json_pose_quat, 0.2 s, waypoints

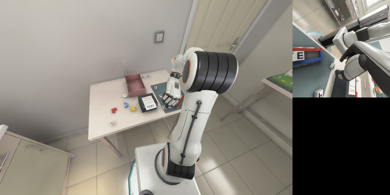R 416 -72 62, 1 44 -90, -100 3 0, 24, tips 22 35 177, 22 99 178, 9 62 106, -14 57 94, -30 56 85. Base. Camera 17 142 633, 64 -12 -76, -18 -98 0
{"arm": {"position": [0.416, -0.072, 0.062], "rotation": [0.159, -0.680, 0.698, 0.158], "gripper": 0.024, "thumb": [0.022, 0.035, 0.177], "index": [0.022, 0.099, 0.178], "middle": [0.009, 0.062, 0.106], "ring": [-0.014, 0.057, 0.094], "little": [-0.030, 0.056, 0.085]}, "base": [0.000, 0.000, 0.000]}

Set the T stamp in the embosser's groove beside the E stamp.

{"arm": {"position": [0.417, -0.073, 0.043], "rotation": [0.160, -0.677, 0.701, 0.158], "index": [0.022, 0.098, 0.178], "middle": [0.009, 0.062, 0.105], "little": [-0.030, 0.055, 0.084]}}
